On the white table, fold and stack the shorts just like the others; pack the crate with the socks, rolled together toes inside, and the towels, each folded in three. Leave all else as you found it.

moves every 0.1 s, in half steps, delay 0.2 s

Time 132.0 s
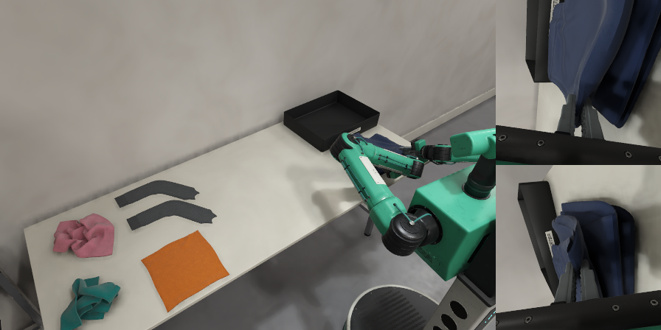C541 R681782599450547573526588461007e801754543 L642783572451547573526588461009e587716517

R500502498498500498500 L500502496498500498500
R500506498494500498500 L500508496494500496500
R498510496494500496500 L498510496494500496500
R498508496494500496500 L498508498494500496500
R500506496494500496500 L500506498494500496500
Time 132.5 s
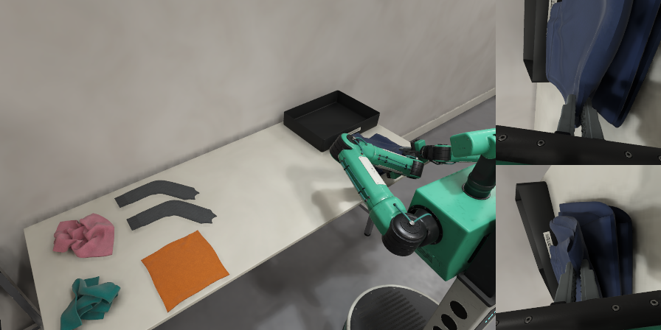C541 R681783599451549572527587459007e800754543 L642784572452550572528587459009e586717517

R500502498494500496504 L500504498494500496508e494496498
R500500498494500496500 L498502496496500496500
R500498498496500498503 L498498498496500498510
L498498498498500498504
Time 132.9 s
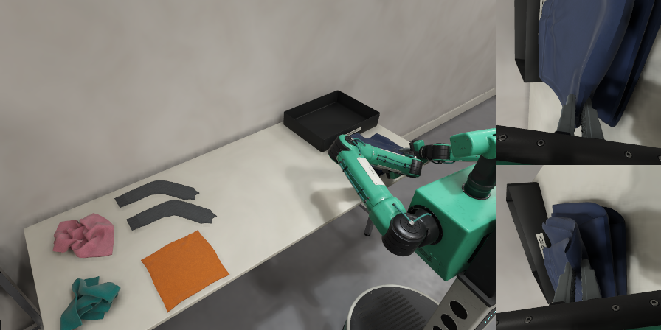C541 R681785598453554570530584455012e799754544 L642786572453554570530584455010e585717517

R498498498500500500507 L500498498
R498496498 L500498496500500500507
R500496496498500498500 L500496496498500500500
R502496494 L500496494496500498500
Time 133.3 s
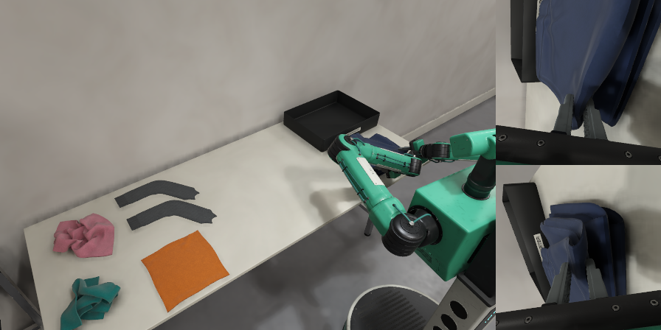C541 R681785598453555569531583454022e799754545 L642786572454555569531583454014e585717517

R503496492496500498500 L503496492496500496500
R507496486494500496500 L507498486496500496500
R509496483494500496500 L511498483494500496500
R511496479494500496500 L513496479494500496500
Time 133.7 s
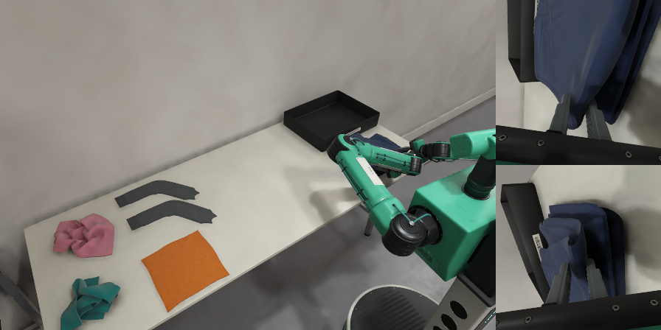C541 R682785598454557568532582453022e799753545 L643785571454557568532582453021e584717516

R514496475 L513494477496500498500
R516494475496500496500 L514494475496500498500
R516494473494500496500 L516494473494500496500
R514494475494500496503 L516494475494500496500
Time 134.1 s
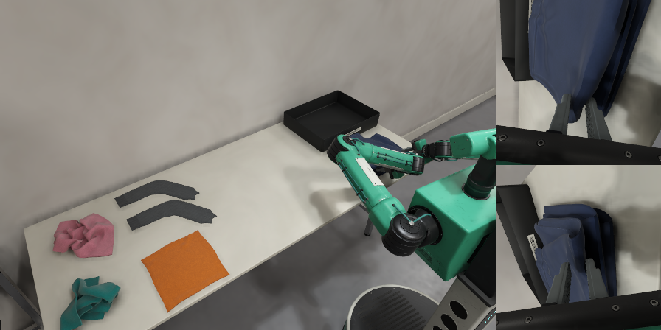C541 R685784593455561566534579450022e802750543 L646785567456561566534579449021e585717517

R512494477494500496500 L513496477494500496503
R511492481494500496500 L511494481494500496500
R509492483494500496500 L509492483494500496500
R507492486490500495500 L507492484490500493500
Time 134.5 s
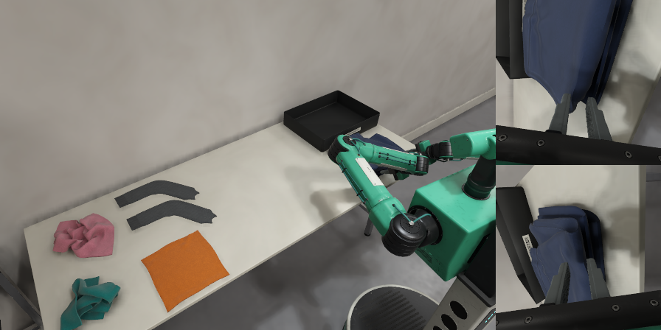C541 R688783589457565563537576446025e804748541 L649784562458565563537576446024e585718517

R505490486487500491505 L507490486489500491505
R505486488487502489500 L505486488487500491500
R505482486487500489500 L503482488485500489500e488496495
R505478486485500489500 L503480486485500489500e482490493
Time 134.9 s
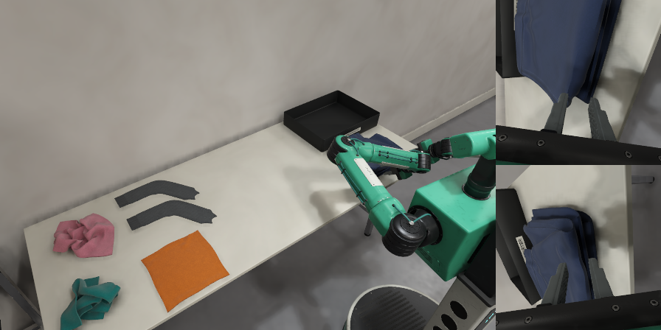C541 R689782586461572558540570441030e803746543 L651782560462572558540570441029e583718516

R503474486485500489505 L503476486485500489505e484494493
R501474486485500489500 L503474486485500489500
R501470488485500491503 L501468488485498489503
R501468488485500489500 L501468488485500491500
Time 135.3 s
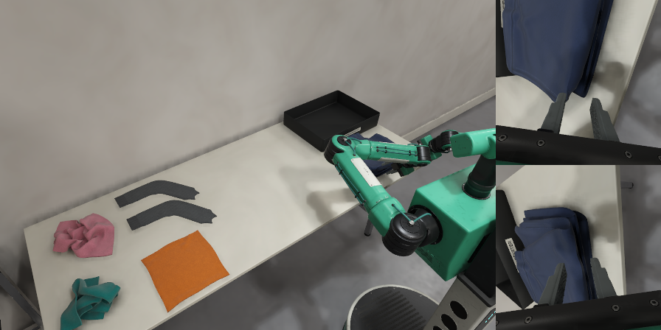C541 R690777584467580550545560434035e800746546 L651778557467581549545559433034e579716515

R501466488485500489500 L501466488485500491500
R499464490485500489500 L499464488487500489500
R499464492487502491500 L499466490487500489500
R498476494492500494500 L498476494
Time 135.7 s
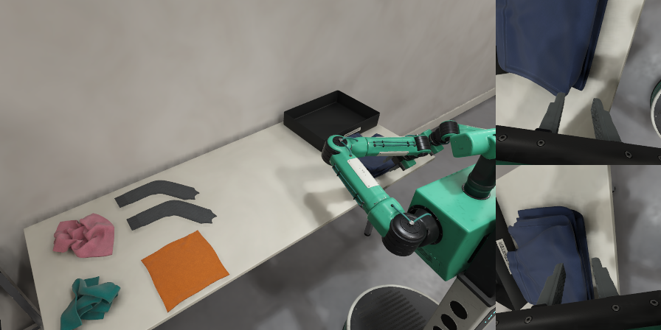C541 R691771582473588540549548428038e795745551 L652772555473588540549548427037e576715513

R500490496496500498503 L498490498496500498503
hold
hold
hold
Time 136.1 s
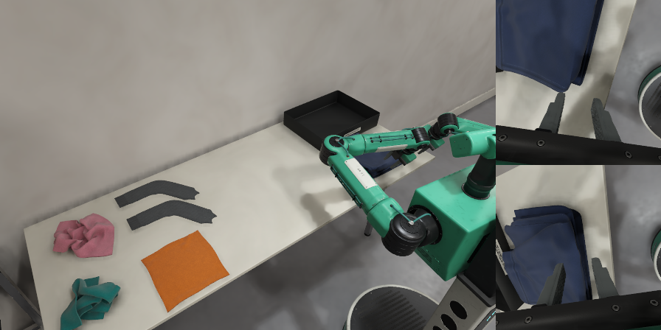C541 R691767581476591535551542425041e793744553 L652768555477591535551542425040e575715512

hold
hold
hold
R498498498 L500498496
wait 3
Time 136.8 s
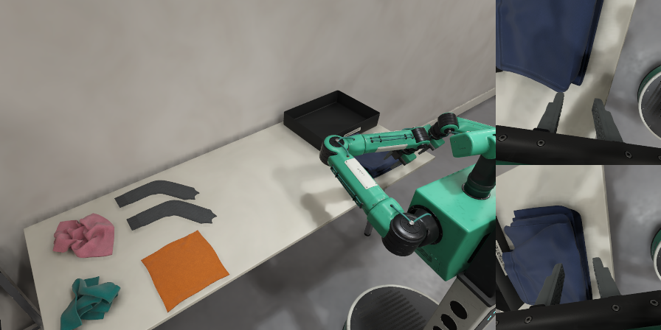C541 R691767581476591535551542425041e793745553 L652768555477591535551542425040e575715512

R498498498 B500501500
B501505500
R498498498 B503511501
B506517501
B508523502
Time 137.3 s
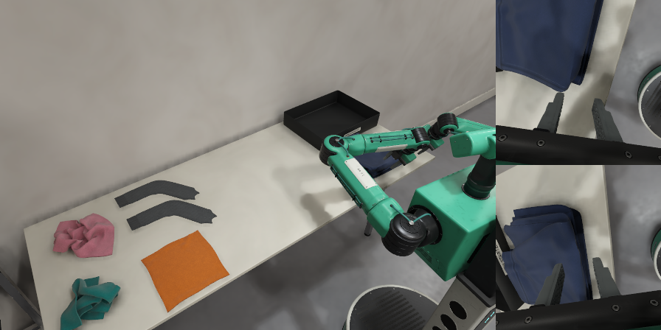C541 R689767581476591535551543425041e790745553 L650768554476591535551542425040e573715512

B509528503
B510533504
B512538504
B514544504
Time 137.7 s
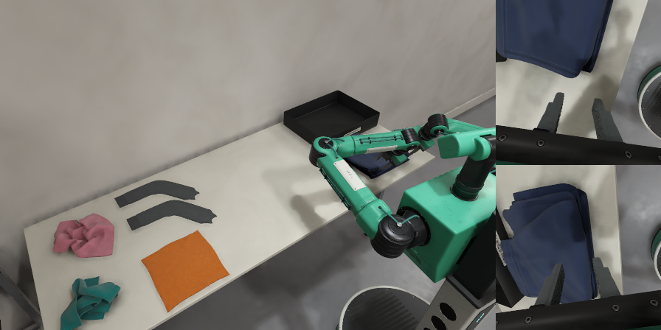C541 R677767580476591535551542425041e781745553 L639768553476591535551542425040e564715510

B515549505
B516553505
B518557506
B519560506
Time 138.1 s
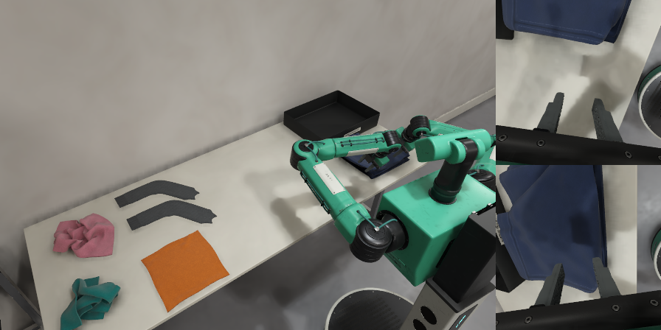C541 R656767576475591534552542426041e762745551 L618768549476591535552542426040e545715506

B520563506
B521566507
B521569507
B522571507
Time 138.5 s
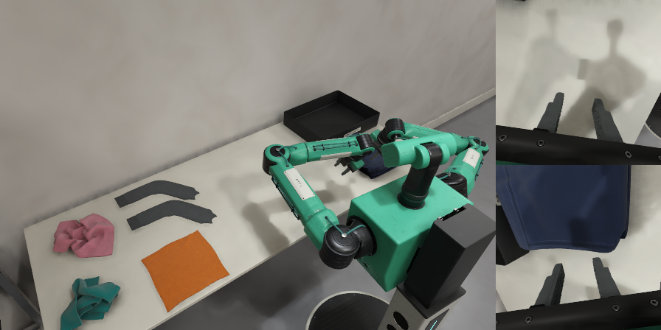C541 R623767571474591534554542427041e726745547 L586768543475591534554542427040e510715497

B522572507
B523573508
B523573508
B523573507
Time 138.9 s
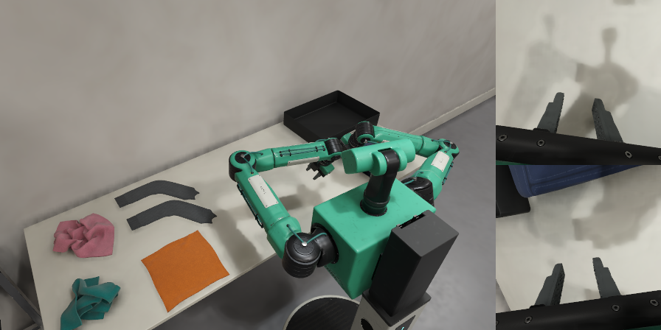C541 R589767564474591533555542428041e693745543 L552768536475591534555542428040e478715489

B522573507
B522572507
B522571507
B521568507
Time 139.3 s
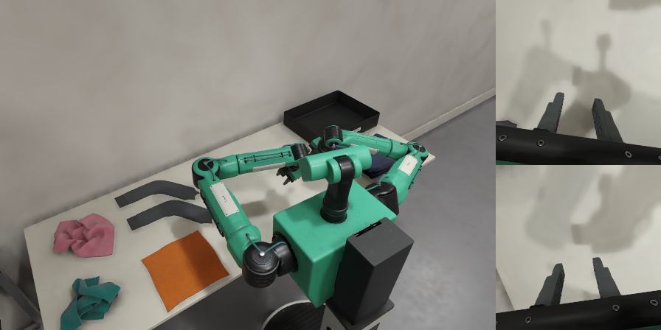C541 R555767557473591533557542429041e659745538 L519768528474591533557542429040e446715479

B520566507
B520563507
B519560506
B518556506
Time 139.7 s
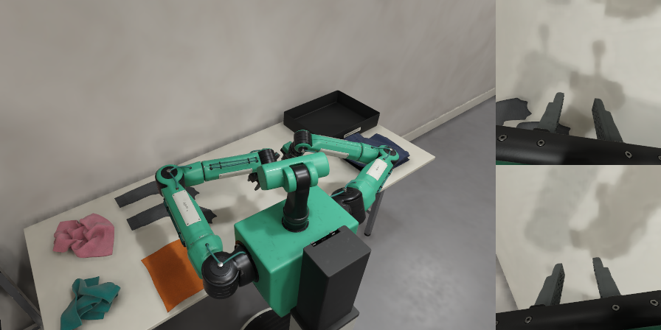C541 R527767551473591532558542430041e635745534 L492768521473591533558542430040e423715472

B516553505
B515548505
B514543504
B512538504
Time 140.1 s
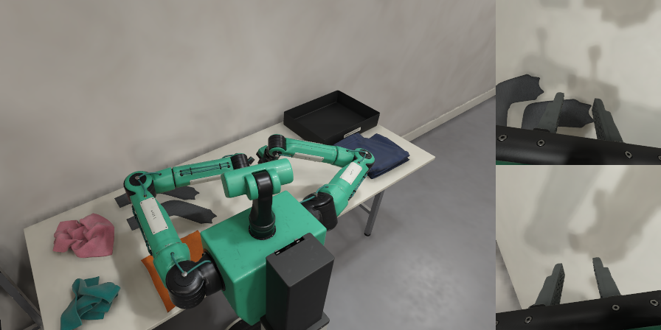C541 R499767544472591532559542431041e604745528 L463768513473591532559542431040e392715462

B510533503
B509528503
B507522502
B505516502
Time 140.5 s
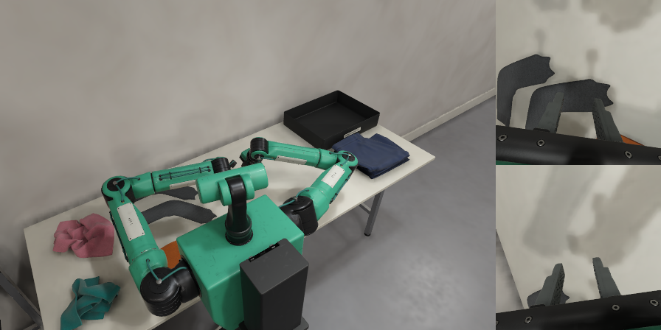C541 R484767540472591532560542432041e591745526 L449768509473591532560542432040e380715458

B503510501
B502505500
hold
hold
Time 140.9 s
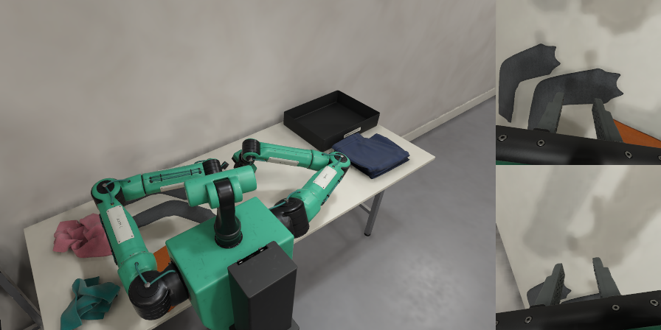C541 R478767538472591532560542432041e583745524 L443768507472591532560542432040e372715455

hold
hold
R484502497498496498500 L474502502500490496500
R472506498496494496500 L451506507500482494500
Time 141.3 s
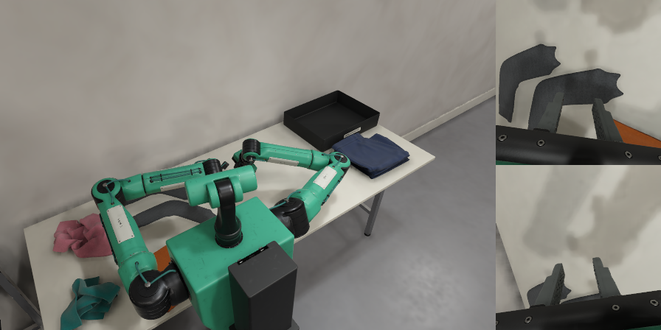C541 R478767538472591531560542432041e582745524 L443768507472591532560542432040e372715455

R466508500496492494500 L439508510499478492500
R466508498496492494497 L441508510499476492497
R468506498496492494500 L443506510499476492500
R468506498496492494500 L443506508500478494500
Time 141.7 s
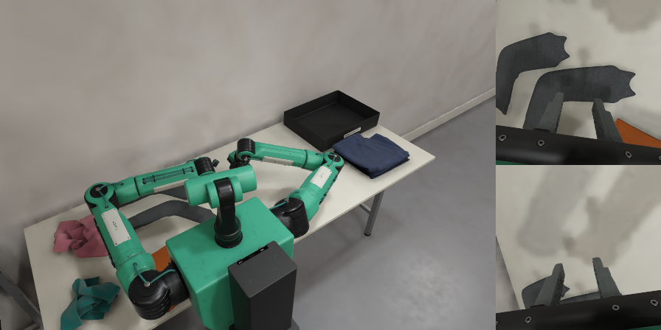C541 R471769539474592527565538434041e575747528 L432770509473592527572538442037e365718451

R468506498496492494500 L441506508500478494500
R466508498496492494500 L443508510499478492500
R466508500498492494500 L443508510499476492500
R468508500498492496500 L441506510501476492500
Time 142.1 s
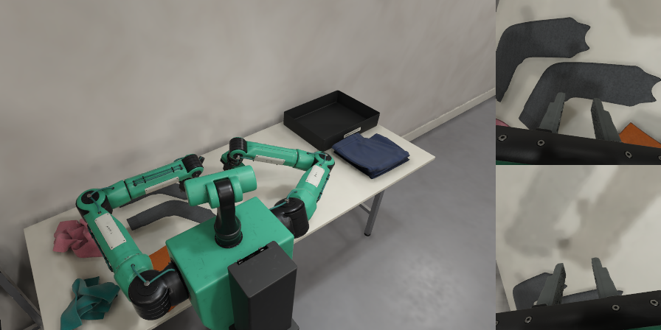C541 R465771539476594523571533437038e566749532 L420771512474594522582534454037e359721446

R468506498496492496500 L443506508500478494500
R468506498496492494500 L443506508500478494500e477506479
R466506498496492494500 L443508510499476492500
R468508498496492494500 L441506510499476492500
